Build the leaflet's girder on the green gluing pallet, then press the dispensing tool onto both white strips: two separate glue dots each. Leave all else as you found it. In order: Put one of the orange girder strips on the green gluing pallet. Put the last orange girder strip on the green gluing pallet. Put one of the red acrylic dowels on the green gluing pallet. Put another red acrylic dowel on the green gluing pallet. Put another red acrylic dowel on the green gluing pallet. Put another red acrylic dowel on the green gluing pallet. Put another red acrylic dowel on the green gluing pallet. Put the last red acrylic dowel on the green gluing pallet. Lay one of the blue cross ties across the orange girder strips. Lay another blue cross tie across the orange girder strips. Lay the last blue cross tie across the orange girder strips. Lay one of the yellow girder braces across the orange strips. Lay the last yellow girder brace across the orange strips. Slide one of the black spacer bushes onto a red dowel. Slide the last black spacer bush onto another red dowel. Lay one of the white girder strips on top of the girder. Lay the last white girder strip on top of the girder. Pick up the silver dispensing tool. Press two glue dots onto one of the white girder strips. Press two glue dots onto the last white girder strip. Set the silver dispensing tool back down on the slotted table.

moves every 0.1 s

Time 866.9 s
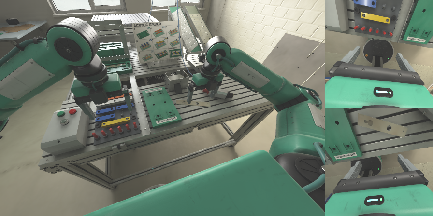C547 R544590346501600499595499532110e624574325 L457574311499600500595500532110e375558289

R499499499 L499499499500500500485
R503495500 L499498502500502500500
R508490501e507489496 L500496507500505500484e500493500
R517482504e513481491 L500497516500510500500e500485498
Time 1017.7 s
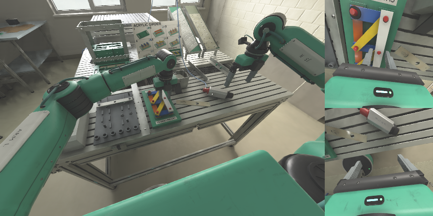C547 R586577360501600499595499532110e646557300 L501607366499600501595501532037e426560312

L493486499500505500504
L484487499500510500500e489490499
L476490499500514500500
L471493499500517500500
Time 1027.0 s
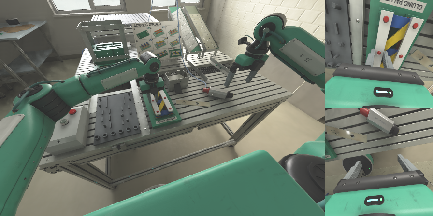C547 R586577360501600499595500531110e646557300 L485608361499600501594501533025e409561308

R501495501498508503500 L499495499
R503496504497513504500 L499487498
R505499506495516505500 L493477496
R505501507494517506500 L481470493
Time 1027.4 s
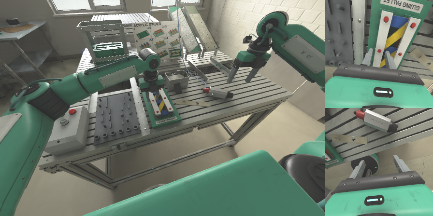C547 R587576362494600494599507513086e646557300 L484604361499600501594501533037e408559308

R504502507494518506500 L469468490
R503503507495518506500 L461472486e467487487
R504504507495518506500 L457476485e464489484
R504505507495518506500 L455479485e463491481
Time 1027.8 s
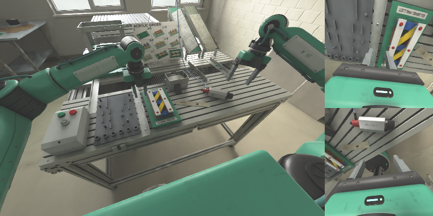C547 R589579365484598489598515489086e646558299 L471594356499600502594500533037e394554302

R504506507495517506500 L454482485e464485479
R504505507495517506500 L453482485e464479476
R504504506495518506500 L452483484e463484473
R503506506494518506500 L452486483e466494473
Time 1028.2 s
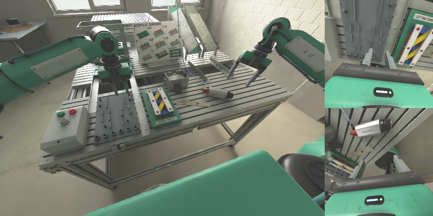C547 R591581369471595487589522459086e647558298 L449585349499600501594500533037e378547291

R503506507494518506500 L452486484e469496473
R503507507495517505500 L452488484e470495471
R503506507495517505500 L453489484e471488468
R503506506495518506500 L455491484e474488468
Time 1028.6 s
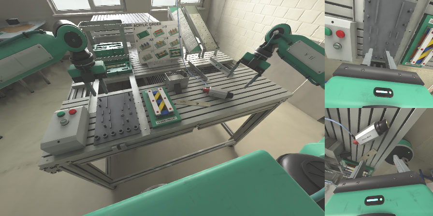C547 R593584373460591487573523436086e648558296 L429580342499600501594500533037e364543277

R503507506495518506500 L462493487500501500500
R503508506495518506500 L473497491
R503508507495518506500 L484499495
R503508506495517506500 L493500497
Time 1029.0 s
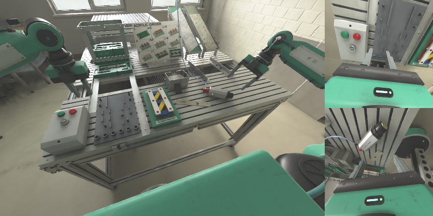C547 R594588376449586493550523417086e650557293 L417578338499600501595500533037e358542268

R502508506495517506500
R502508506495518506500
R502508505495518506500
R502508504495518506500
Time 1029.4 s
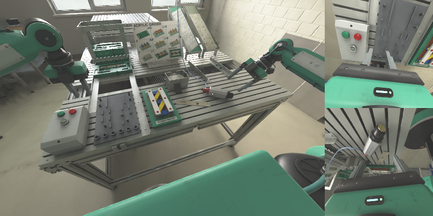C547 R595592379441581500525519405086e651557290 L416578338499600501595501533037e357542268

R502509504495518506500
R501509505495517506500
R501510504494517506500 L499499499
R501510503495518506500
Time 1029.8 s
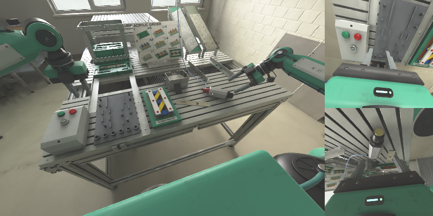C547 R596596382435576510498511401086e653555286 L416578338499600501595501533037e357542268

R501510502495518506500
R500509502495517506500
R500508502496514505500
R500505501497511503500
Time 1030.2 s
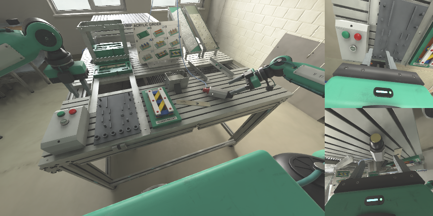C547 R596601383433571520473502404086e654553282 L416578338499600501595501533037e357542268

R500503499498507502500
hold
hold
hold
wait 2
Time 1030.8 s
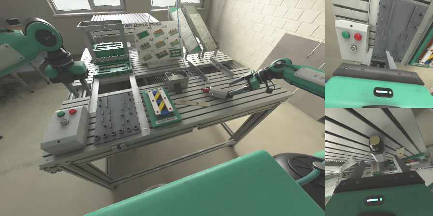C547 R596602383433571523467500406086e654552281 L416578338499600501595501533037e357542268

hold
R494503501
R488509503
R482515505
R479519506
